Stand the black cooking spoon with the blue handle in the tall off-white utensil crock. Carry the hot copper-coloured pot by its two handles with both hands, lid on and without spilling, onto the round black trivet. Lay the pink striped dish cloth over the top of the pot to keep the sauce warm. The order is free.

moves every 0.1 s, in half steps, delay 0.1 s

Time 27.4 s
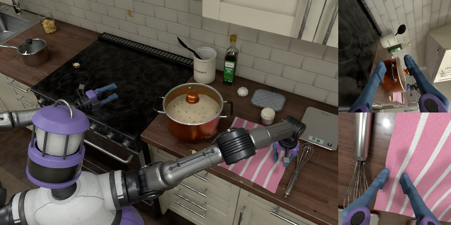C546 R598763425501600500415500553027e537677382 L423716497580509560512401498046e313691422

R494510506499500501490
R493510504500500500491
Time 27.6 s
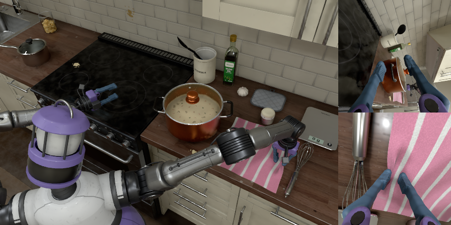C546 R597763425500600500415500553012e537677382 L423716497580509560512401498046e313691422

R493510504500500500494
R494510503
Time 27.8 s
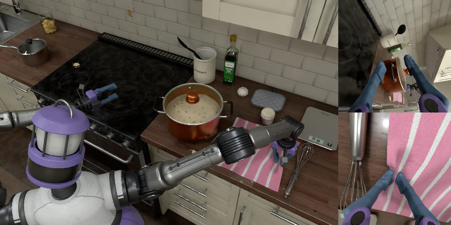C546 R596763426501600500415501553004e537676382 L423716497580509560512401498046e313691422

R494508503500500503495
R494508503
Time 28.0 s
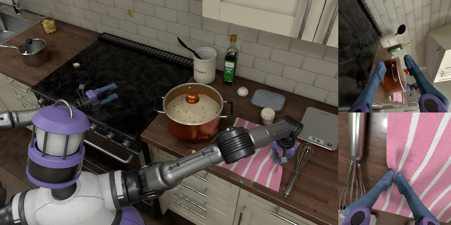C546 R596763426501600500415501553002e537676382 L423716497580509560512401498046e313691422

R497508503
hold
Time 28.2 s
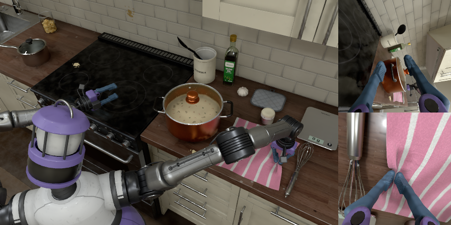C546 R596763426500600500415500553002e537676382 L423716497580509560512401498046e313691422

hold
R487490510
R475468517
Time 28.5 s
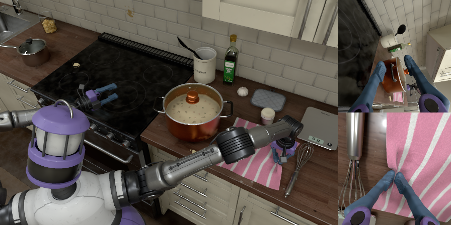C546 R595763426500600500415500553002e536675382 L423716497580509560512401498046e313691422

R465438524
R456418527
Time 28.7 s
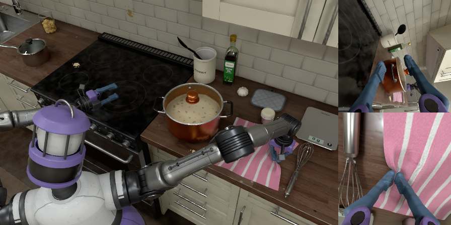C546 R592759429500600500415500553002e533671382 L423716497580509560512401498046e313691422

R454412530500502500500
R451414533
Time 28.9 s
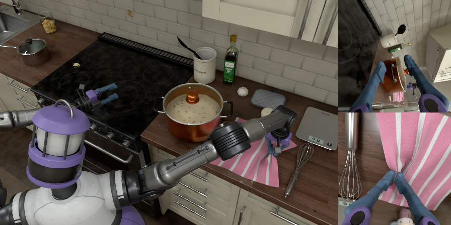C546 R587749432500600500416500554002e529666382 L423716497580509560512401498046e313691422

R447418537
R441422540e474474489
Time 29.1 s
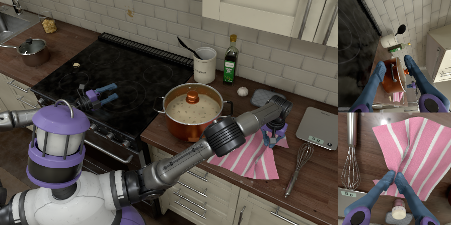C546 R582740436501600500416500554002e525661382 L423716497580509560512401498046e313691422

R435428543e490492476
R431436544501502501500e501502476
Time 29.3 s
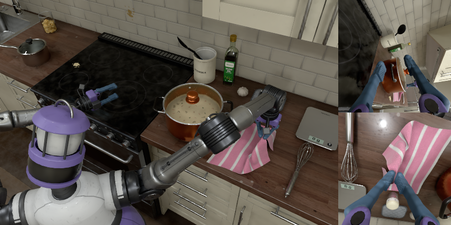C546 R575731440501600500416501554002e523660380 L423716497580509560512401498046e313691422

R427444549e508508483
R424450552e514512494
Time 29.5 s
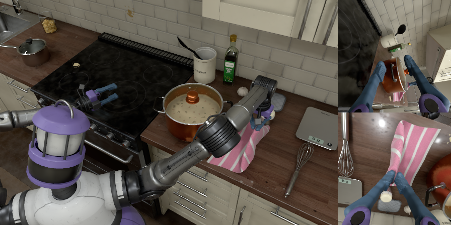C546 R569726444501600500416500555002e523660378 L423716497580509560512401498046e313691422

R423454553e517516506
R420454553e520520514
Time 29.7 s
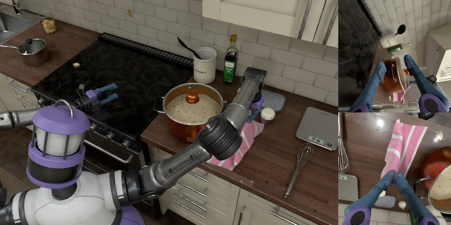C546 R558719451501600500416500555002e525662378 L423716497580509560512401498046e313691422

R420456553499502501500e517518525
R420458553e503504537
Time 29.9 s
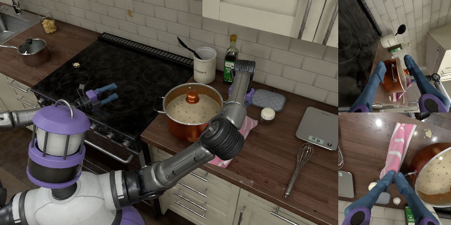C546 R549714457501600500416500555002e527664381 L423716497580509560512401498046e313691422

R418464557e498500542
R416470557501500501500e488492547
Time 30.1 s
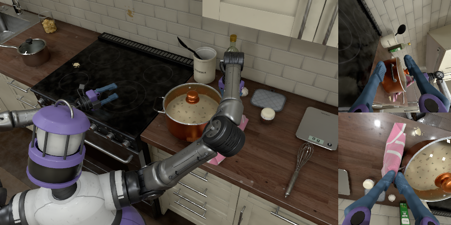C546 R543710461500600499417501556002e527664383 L423716497580509560512401498046e313691422

R414478559e483490551
R413484560e481492554
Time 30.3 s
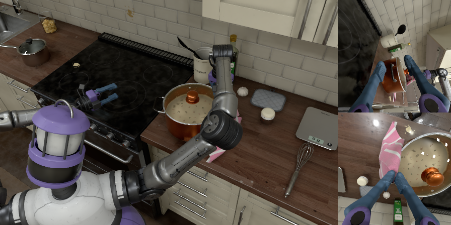C546 R533707467500600499417501556002e526663388 L423716497580509560512401498046e313691422

R414490559e474492555
R416496557e476498558
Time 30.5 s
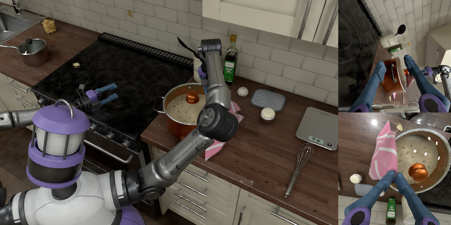C546 R521705475500600499417501556002e521661398 L423716497580509560512401498046e313691422

R420508556e486508557
R427518552e486510554
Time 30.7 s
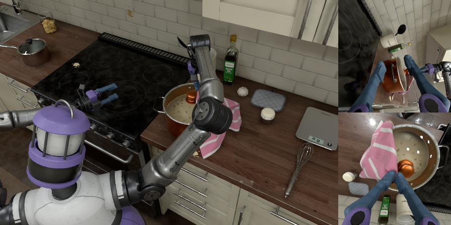C546 R512704481501600499417501556002e519662404 L423716497580509560512401498046e313691422

R434528547e485510550
R438534543e488514547
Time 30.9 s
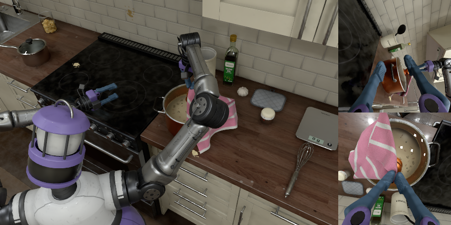C546 R506706485500600499417501556002e518662407 L423716497580509560512401498046e313691422

R445540539e492516542
R451544536e495522542
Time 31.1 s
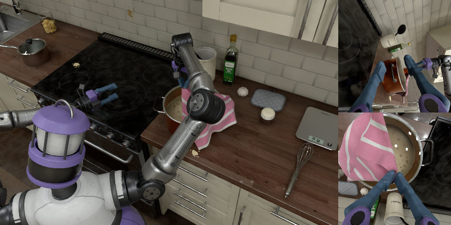C546 R497711491500600500417501556002e516664415 L423716497580509560512401498046e313691422

R452544534e489518540
R452544532e488518538
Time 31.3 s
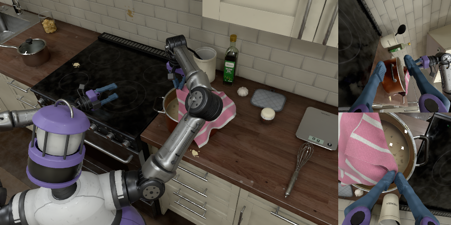C546 R492716495500600500417500556002e515667420 L423716497580509560512401498046e313691422

R459536527e490518533
R472526520e492514526
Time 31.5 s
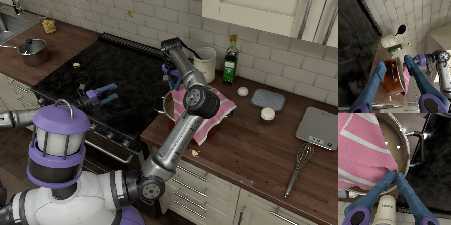C546 R487720498500600500417500556002e513669424 L423716497580509560512401498046e313691422

R485514510
hold
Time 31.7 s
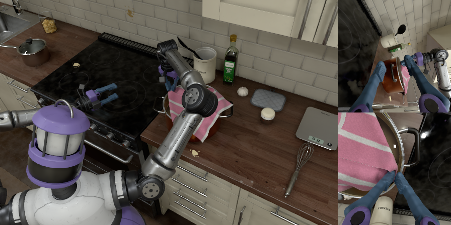C546 R484723500500600500417500556002e513669425 L423716497580509560512401498046e313691422

hold
hold
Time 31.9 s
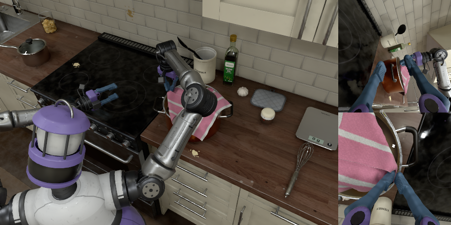C546 R484723500500600500417500556002e513669426 L423716497580509560512401498046e313691422

hold
hold
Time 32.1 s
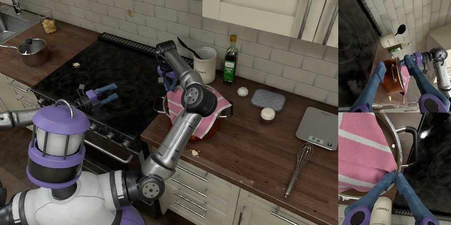C546 R484723500500600500417500556002e513669425 L423716497580509560512401498046e313691422

hold
hold
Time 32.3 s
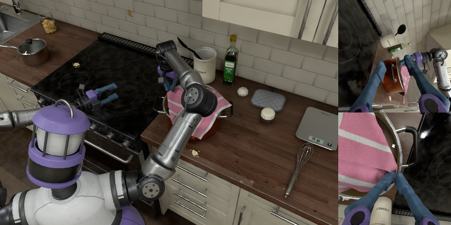C546 R484723500500600500417500556002e513669425 L423716497580509560512401498046e313691422

hold
hold
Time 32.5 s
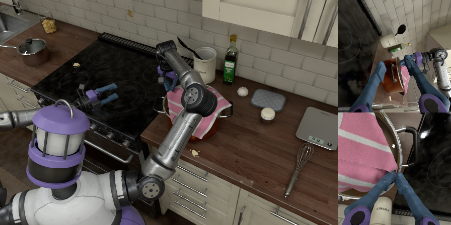C546 R484723500500600500417500556002e513669425 L423716497580509560512401498046e313691422

hold
hold
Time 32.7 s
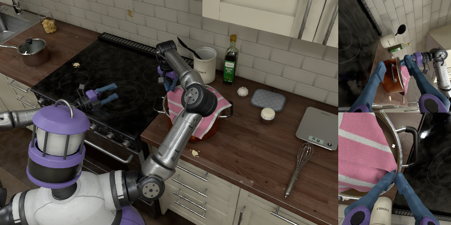C546 R484723500500600500417500556002e513669425 L423716497580509560512401498046e313691422

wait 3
R503500517
R509500534e489514526
